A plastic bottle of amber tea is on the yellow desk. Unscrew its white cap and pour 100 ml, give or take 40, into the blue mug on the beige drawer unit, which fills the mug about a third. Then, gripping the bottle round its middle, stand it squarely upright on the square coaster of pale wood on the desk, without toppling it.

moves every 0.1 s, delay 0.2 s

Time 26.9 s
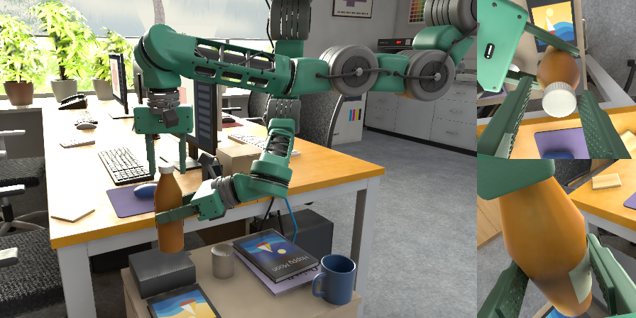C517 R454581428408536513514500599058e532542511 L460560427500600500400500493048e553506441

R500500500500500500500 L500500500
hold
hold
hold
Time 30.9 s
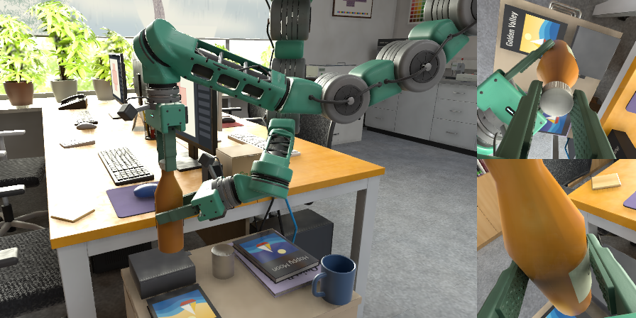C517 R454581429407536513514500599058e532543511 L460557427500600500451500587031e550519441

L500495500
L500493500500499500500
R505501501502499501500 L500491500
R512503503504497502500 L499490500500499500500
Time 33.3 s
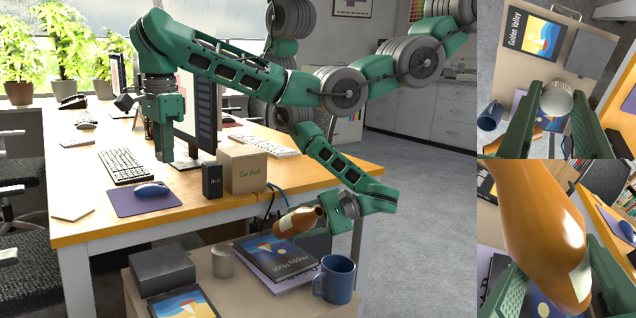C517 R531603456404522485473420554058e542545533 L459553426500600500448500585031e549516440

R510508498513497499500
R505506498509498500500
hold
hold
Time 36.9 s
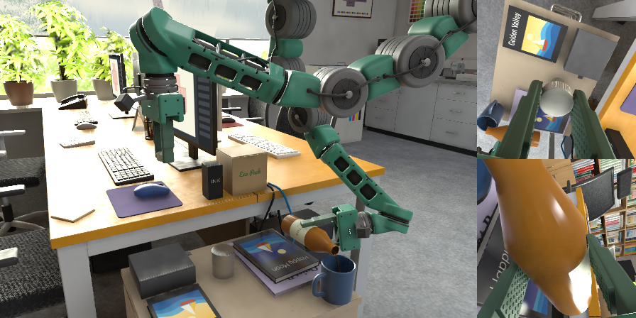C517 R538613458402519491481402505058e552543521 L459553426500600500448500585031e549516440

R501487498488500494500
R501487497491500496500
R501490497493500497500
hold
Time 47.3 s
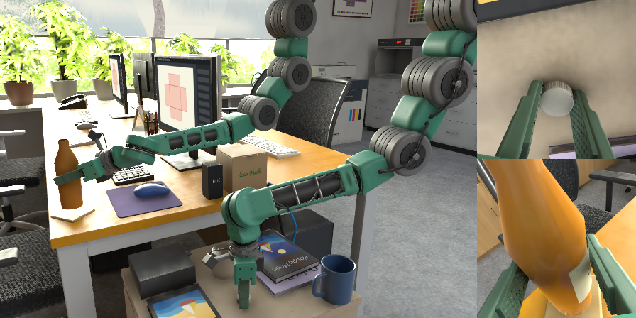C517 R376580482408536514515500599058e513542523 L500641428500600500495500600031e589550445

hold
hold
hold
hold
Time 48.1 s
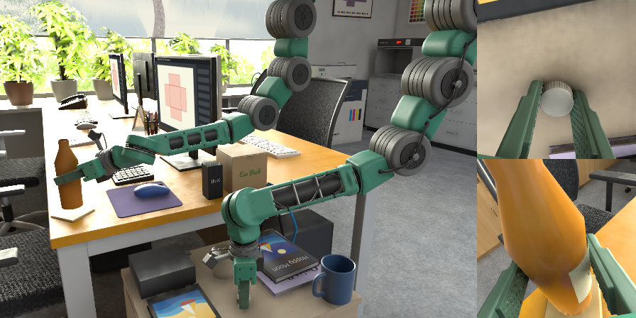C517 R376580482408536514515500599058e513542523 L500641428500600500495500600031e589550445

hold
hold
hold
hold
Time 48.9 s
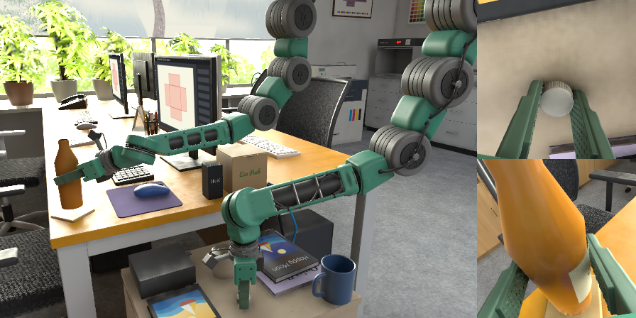C517 R376580482408536514515500599058e513542523 L500641428500600500495500600031e589550445

hold
hold
hold
hold
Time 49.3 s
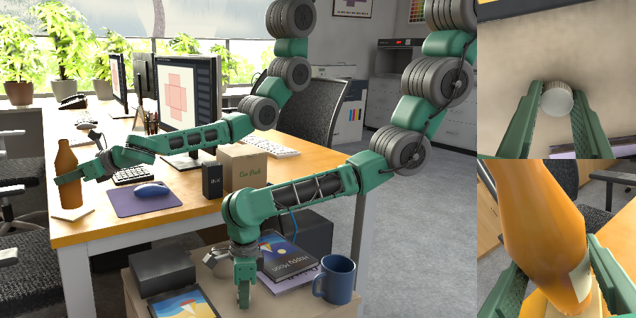C517 R376580482408536514515500599058e513542523 L500641428500600500495500600031e589550445

hold
hold
hold
hold
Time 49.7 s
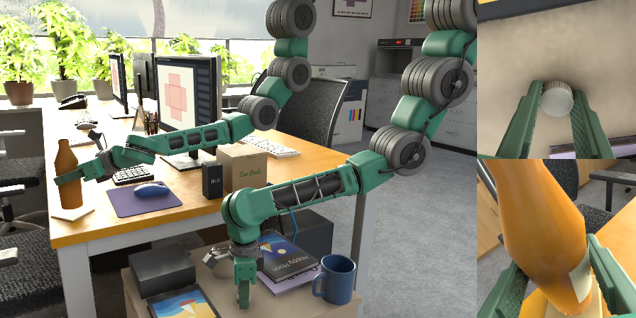C517 R376580482408536514515500599058e513542523 L500641428500600500495500600031e589550445

hold
hold
hold
hold
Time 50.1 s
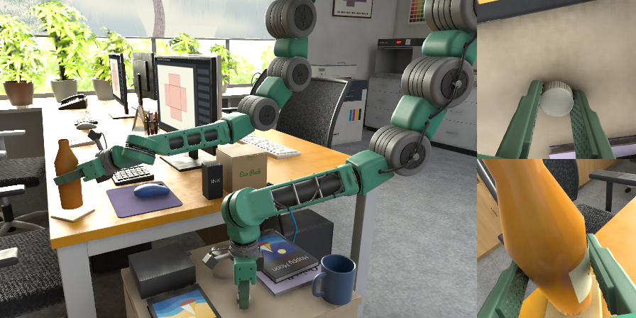C517 R376580482408536514515500599058e513542523 L500641428500600500495500600031e589550445

hold
hold
hold
hold
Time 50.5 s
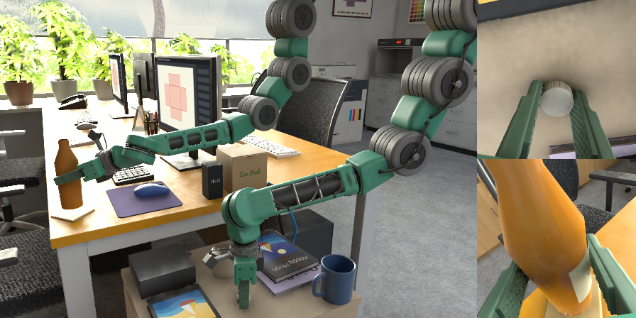C517 R376580482408536514515500599058e513542523 L500641428500600500495500600031e589550445

hold
hold
hold
hold
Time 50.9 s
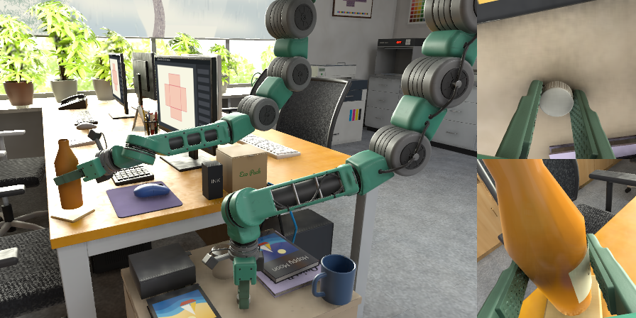C517 R376580482408536514515500599058e513542523 L500641428500600500495500600031e589550445

hold
hold
hold
hold
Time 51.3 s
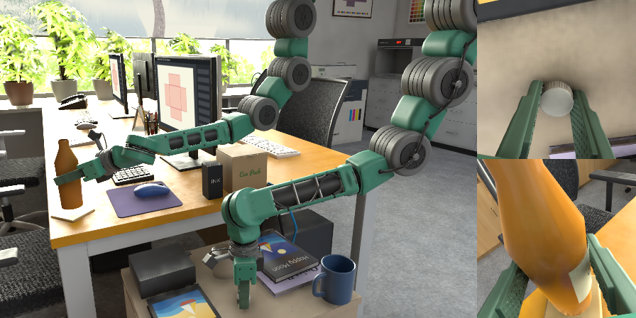C517 R376580482408536514515500599058e513542523 L500641428500600500495500600031e589550445

hold
hold
hold
hold
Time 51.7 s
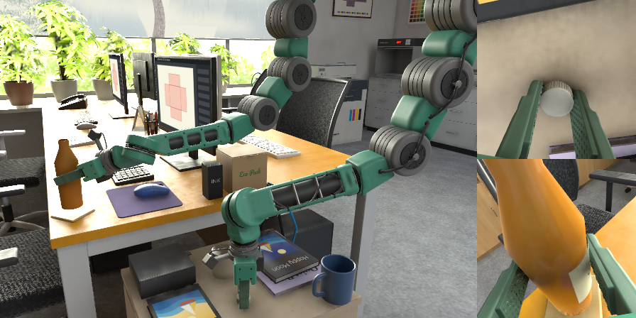C517 R376580482408536514515500599058e513542523 L500641428500600500495500600031e589550445

hold
hold
hold
hold
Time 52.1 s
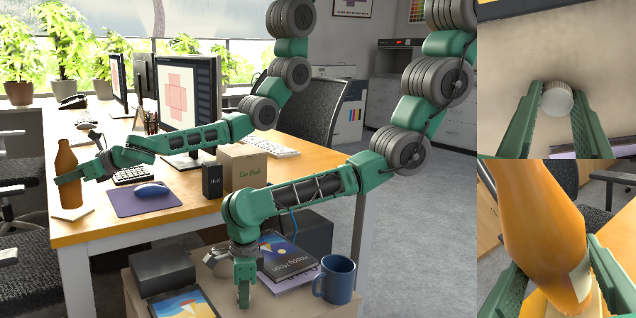C517 R376580482408536514515500599058e513542523 L500641428500600500495500600031e589550445

hold
hold
hold
hold
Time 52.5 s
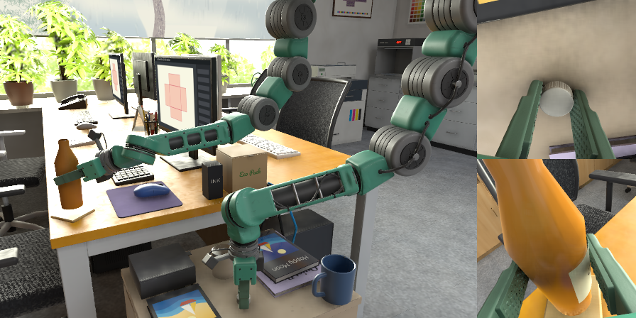C517 R376580482408536514515500599058e513542523 L500641428500600500495500600031e589550445

hold
hold
hold
hold
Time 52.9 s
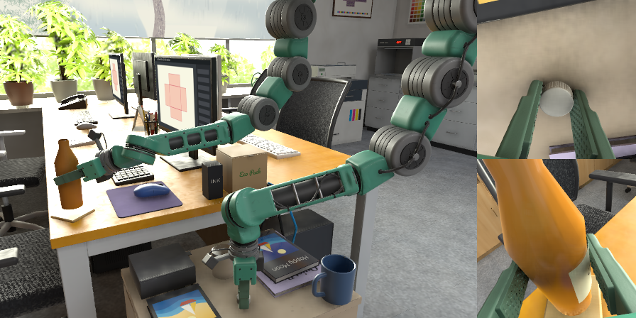C517 R376580482408536514515500599058e513542523 L500641428500600500495500600031e589550445

hold
R499501500
R500503500499500500500
R500504500
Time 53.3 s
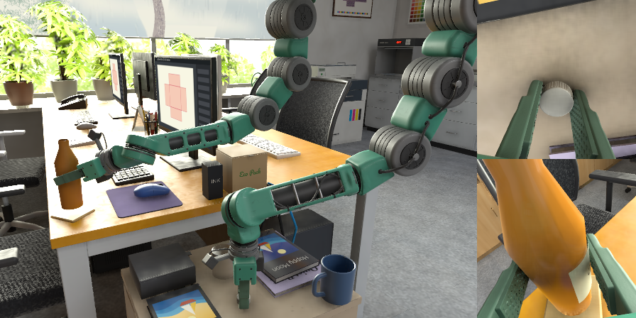C517 R376580482408536514515500599058e513542523 L500641428500600500495500600031e589550445

R501504500500500499500
R500504500
R500504499
R500504499
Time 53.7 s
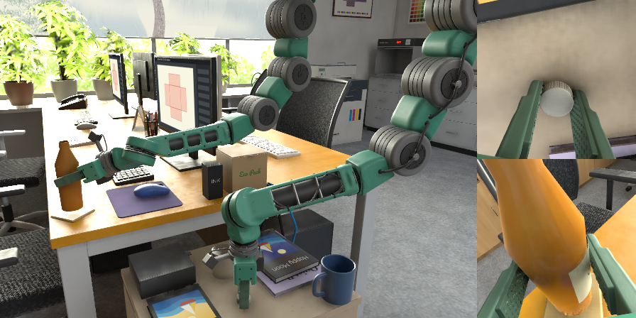C517 R376582482408536514515500599058e513542523 L500641428500600500495500600031e589550445

R500504500
R500504500
R500504500
R500505500
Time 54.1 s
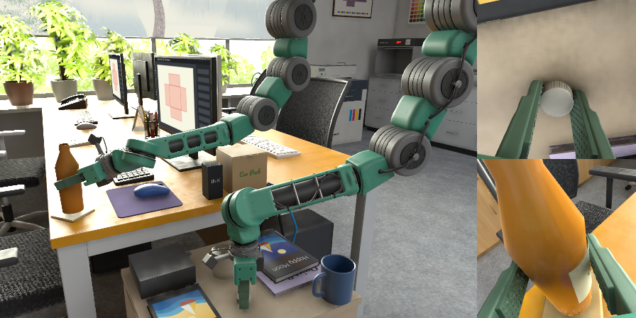C517 R376583482408537514515500599058e513542523 L500641427500600500495500600031e589550445

R500505500
hold
R500502500
R500499500
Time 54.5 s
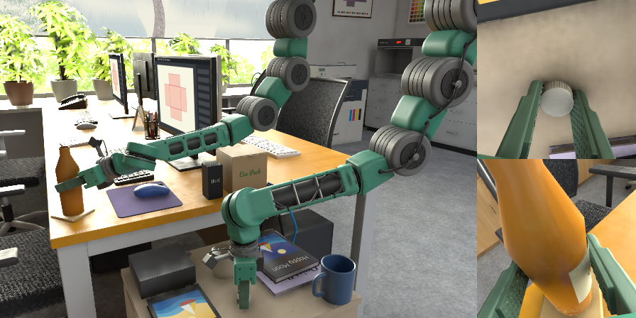C517 R376585482408537514515500599058e512542523 L500641428500600500495500600031e589550445

hold
hold
hold
hold
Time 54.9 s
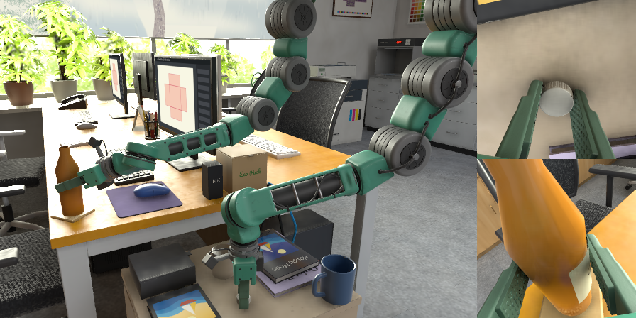C517 R376585482408537514515500599058e512542523 L500641427500600500495500600031e589550445

hold
hold
hold
hold
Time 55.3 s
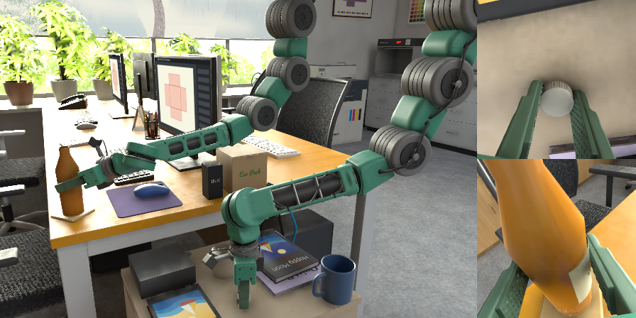C517 R376585482408537514515500599058e512542523 L500641428500600500495500600031e589550445

R500500500
R500500500500500500534 L500500500500500500521
hold
hold
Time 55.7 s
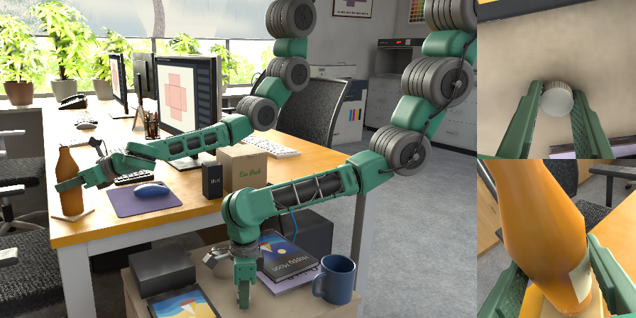C517 R376585482408537514515500599058e512542523 L500641428500600500495500600031e589550445

hold
hold
hold
hold
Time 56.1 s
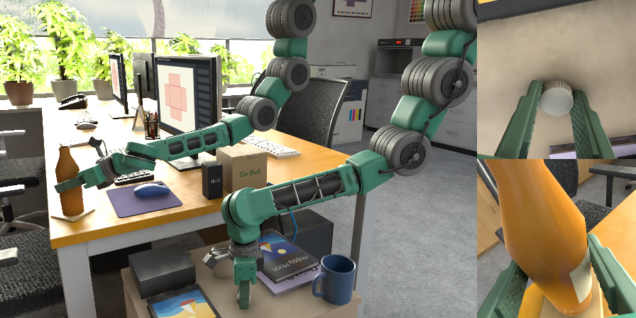C517 R376585482408537514515500599063e512542523 L500641428500600500495500600035e589550445

hold
hold
hold
R503499500 L501499499
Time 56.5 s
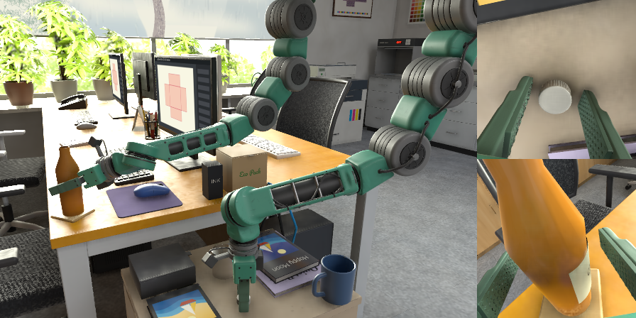C517 R376585482408537514515500599092e512542523 L500641428500600500495500600052e589550445

R510496499 L501494499
R521492497 L501484500
R533487495 L500473500
R542484494 L499464500
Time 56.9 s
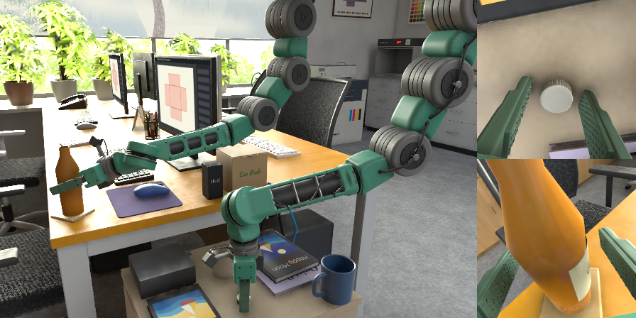C517 R377584482408537514515500599092e514543524 L500640427500600500495500600052e589550445

R545482494 L500462500
R541484495 L500465500
R530488496 L500475500
R518492497 L500485500
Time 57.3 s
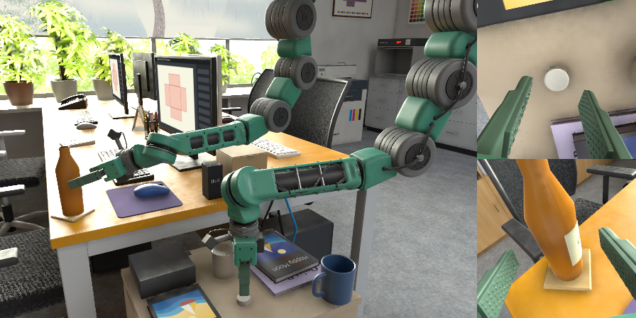C517 R393579479408537514515500599092e525544529 L500627427499600500495500600052e592551446

hold
hold
hold
hold
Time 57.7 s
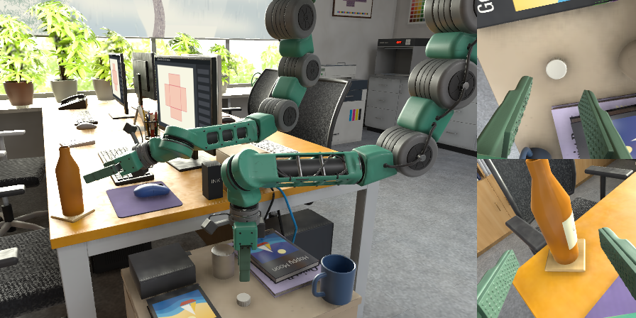C517 R401575478408537514515500599092e530545532 L500620428500600500495500600052e593551446

hold
hold
hold
hold
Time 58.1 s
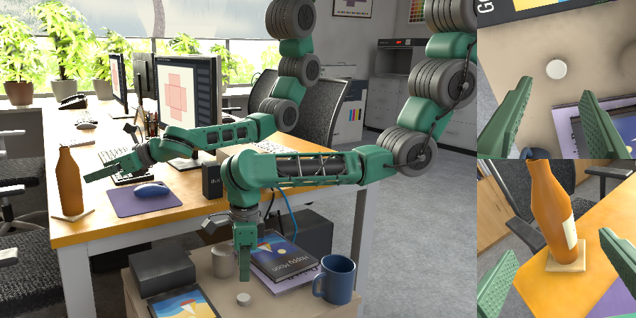C517 R401575478408537514515500599092e530545532 L500620428500600500495500600052e593551446

hold
hold
hold
hold
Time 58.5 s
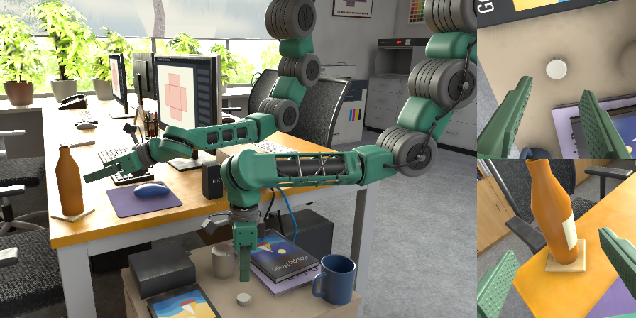C517 R401575478408537514515500599092e530545532 L500620427500600500495500600052e593551446

hold
hold
hold
hold
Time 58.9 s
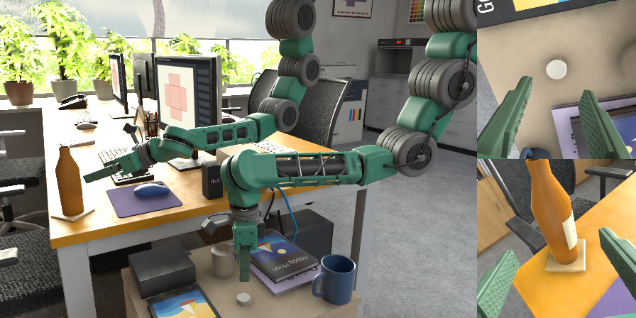C517 R401575478408537514515500599092e530545532 L500620427500600500495500600052e593551446

hold
hold
hold
hold
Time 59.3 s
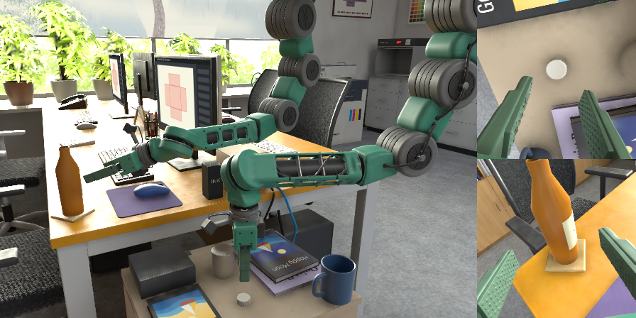C517 R401575478408537514515500599092e530545532 L500620427500600500495500600052e593551446

hold
hold
hold
hold
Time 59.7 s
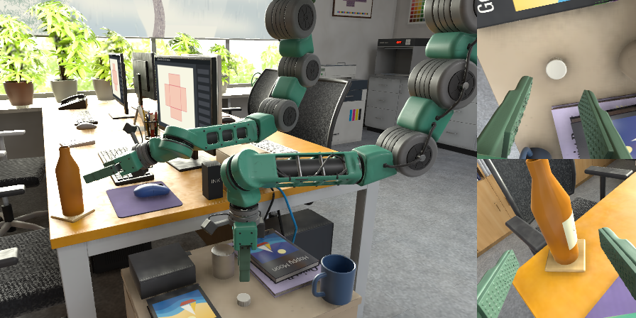C517 R401575478408537514515500599092e530545532 L500620427500600500495500600052e593551446

hold
hold
hold
hold
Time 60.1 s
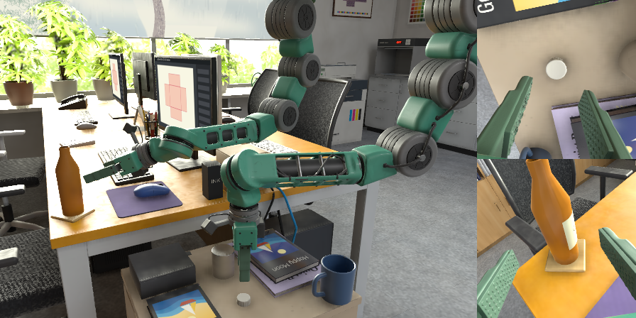C517 R401575478408537514515500599092e530545532 L500620427500600500495500600052e593551446

hold
hold
hold
hold
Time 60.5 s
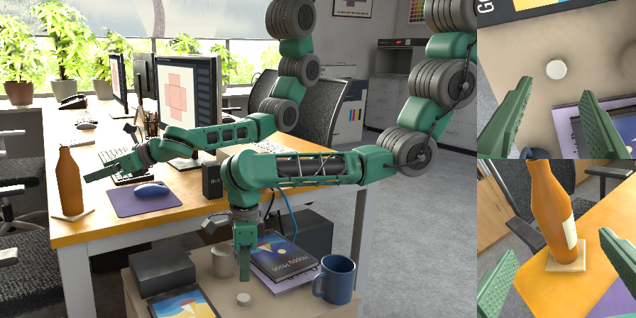C517 R401575478408537514515500599092e530545532 L500620427500600500495500600052e593551446

hold
hold
hold
hold
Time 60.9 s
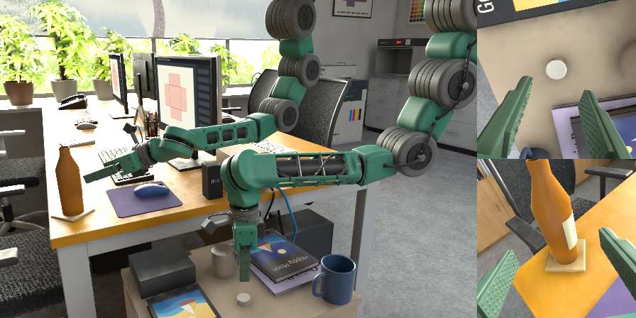C517 R401575478408537514515500599092e530545532 L500620427500600500495500600052e593551446

hold
hold
hold
hold
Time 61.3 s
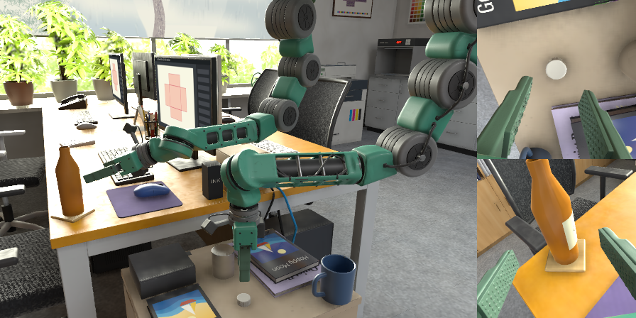C517 R401575478408537514515500599092e530545532 L500620427500600500495500600052e593551446

hold
hold
hold
hold
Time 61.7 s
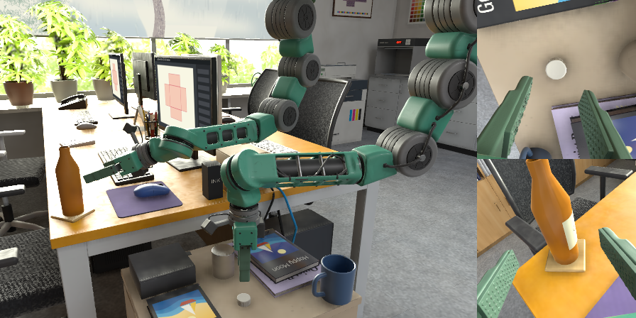C517 R401575478408537514515500599092e530545532 L500620427500600500495500600052e593551446

hold
hold
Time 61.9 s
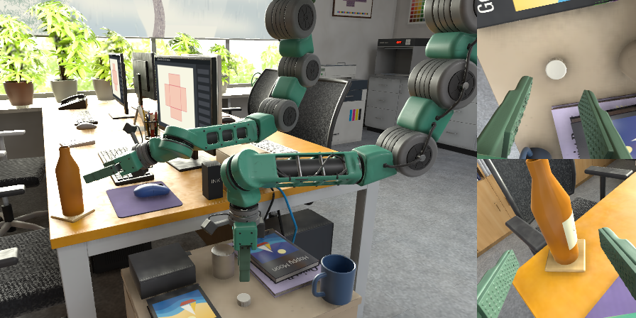C517 R401575478408537514515500599092e530545532 L500620427500600500495500600052e593551446

hold
hold
hold
hold
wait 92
done
